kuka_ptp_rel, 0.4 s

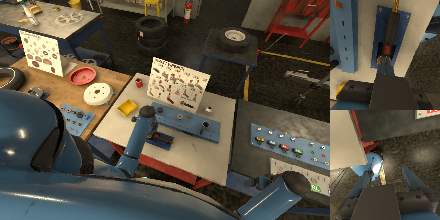R joints 36 -12 124 0 -112 -36, 291 -366 986, 0 0 -100, 0 -100 0, 94. L joints 2 -4 107 0 -104 -93, 406 236 933, 0 0 -100, -100 0 0, 4. Torso joints 819. Base. Camera 90 35 1733, 52 18 -83, 34 -94 1

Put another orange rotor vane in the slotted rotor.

L: PTP_REL {A1 -0.10, A2 0.36, A3 1.93, A4 0.00, A5 -2.29, A6 0.09}
L: GRIP(16.7)
